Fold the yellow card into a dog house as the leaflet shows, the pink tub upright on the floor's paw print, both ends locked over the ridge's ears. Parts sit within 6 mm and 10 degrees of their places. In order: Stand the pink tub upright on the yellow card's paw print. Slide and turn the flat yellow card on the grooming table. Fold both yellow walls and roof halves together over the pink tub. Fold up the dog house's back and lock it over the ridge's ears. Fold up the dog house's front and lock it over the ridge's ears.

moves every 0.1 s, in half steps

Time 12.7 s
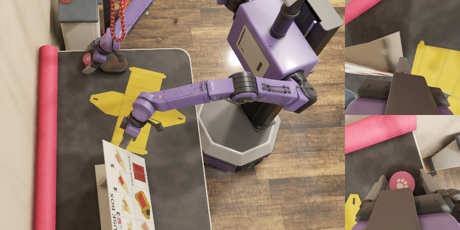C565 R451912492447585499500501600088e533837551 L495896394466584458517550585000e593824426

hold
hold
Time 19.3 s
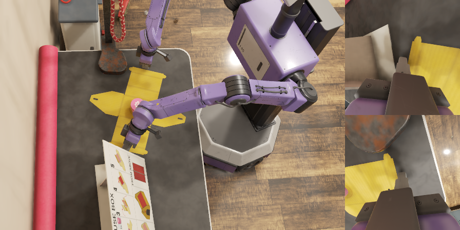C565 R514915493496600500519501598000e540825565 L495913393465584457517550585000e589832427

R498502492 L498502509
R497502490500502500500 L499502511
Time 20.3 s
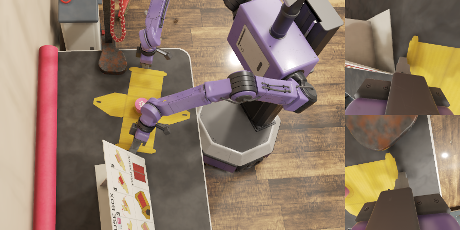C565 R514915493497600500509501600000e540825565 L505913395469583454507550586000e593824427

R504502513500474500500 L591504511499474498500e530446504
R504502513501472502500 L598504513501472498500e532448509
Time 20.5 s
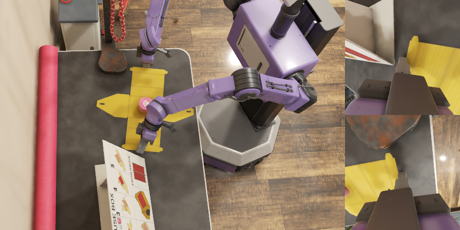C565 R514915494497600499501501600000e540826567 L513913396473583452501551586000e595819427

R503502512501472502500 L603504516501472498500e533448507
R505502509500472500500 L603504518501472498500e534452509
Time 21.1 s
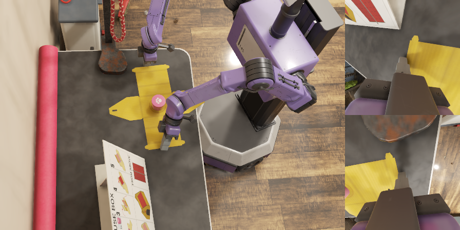C565 R515915495497600499478501598000e540828570 L536913400484583447481550584000e603808430

R504502501500484500500 L563504515501482498500e520480496
R504502501500488500500 L547504511501486498500e514488492
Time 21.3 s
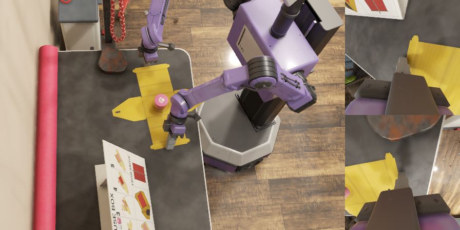C565 R515915496497600498474501596000e540828571 L541913401487583446477550583000e605806431

R502502501500492500500 L533504507501490498500
R501502504 L521504500
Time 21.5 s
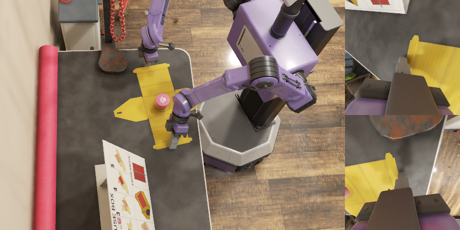C565 R515915496496600498471501596000e540829571 L543913402488583446475550583000e606805431

R502500508 L513502496503498497500
R509496516501498498500 L509498489512498497500
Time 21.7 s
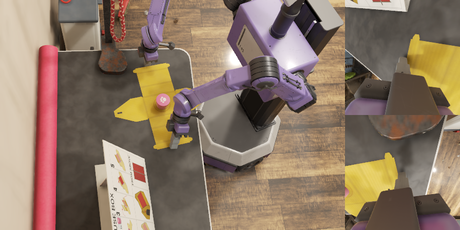C565 R515915496497600498471501596000e540829572 L544913402489584446475550583000e607805430

R519490522501494498500 L508494485519500494500
R537488520503492495500 L502494487531498493500
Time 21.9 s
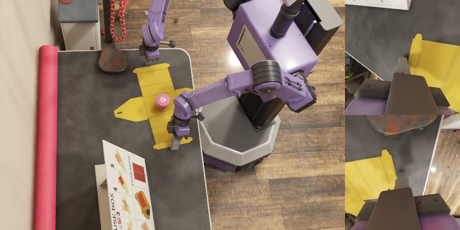C565 R517914498498600498469501595000e541829573 L545913400490587452475545586000e608804426

R550492521502490493500 L500498492539500491500e523508406
R549502517504490493500 L498502494543500490500
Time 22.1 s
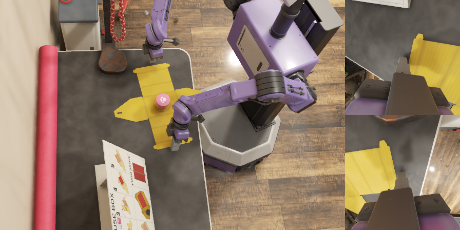C565 R522913500500600499467501594000e542828576 L545913400493592462476535591000e610804418

R537508512e502508514 L499504496545500489500
R521512506501496496500 L499504496545500489500
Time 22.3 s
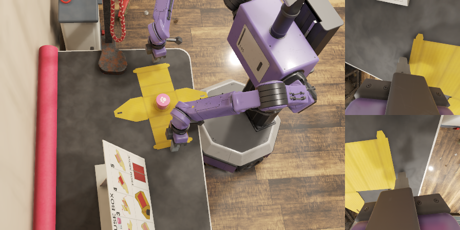C565 R524914501501600500465500594000e543829577 L545913399496597475477524594000e612806410

R511512501 L499506498545498491500
R502508501 L499508496541498492500
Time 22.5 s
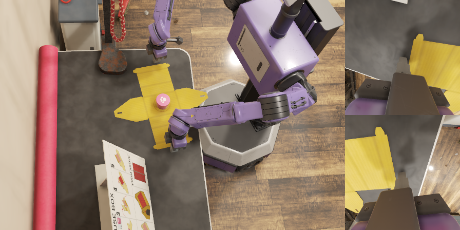C565 R525915501502600500464501593000e542830578 L545913399499599488477512597000e614810402

L499510498536500494500
L499512498522500496500
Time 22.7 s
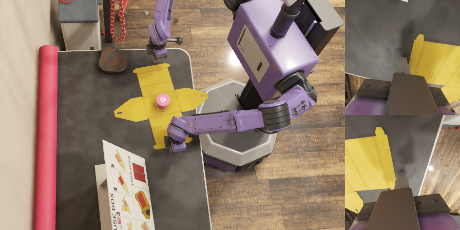C565 R525915501502600500464501593000e542830578 L545914399501600496477504597000e615813396

L500512500
hold
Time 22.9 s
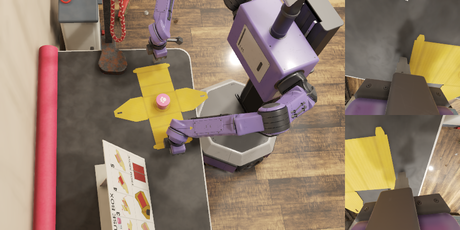C565 R525915501502600500464501593000e542830578 L545915399501600500477500597000e615815394

hold
hold
R500502494502502499500 L490502501499502498500
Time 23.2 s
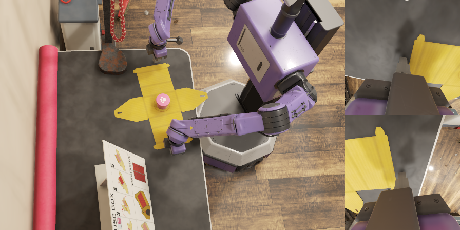C565 R525915501501600500464501593000e542830578 L545915399501600500477500597000e615815394

R501500489500504500500 L482502503501504498500
R502500485 L479500506
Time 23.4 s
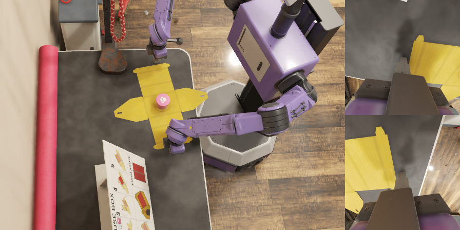C565 R525915501501600500465500594000e542829577 L544915399502600500478500598000e614816395

R502500485 L485500506500502500500
R501500489 L493502506
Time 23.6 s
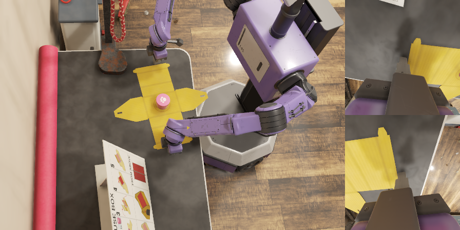C565 R525915499501600500466500594000e542829576 L542915400502600501479500598000e613817395

R502498493 L498500507
R501494496 L499494504501500502500
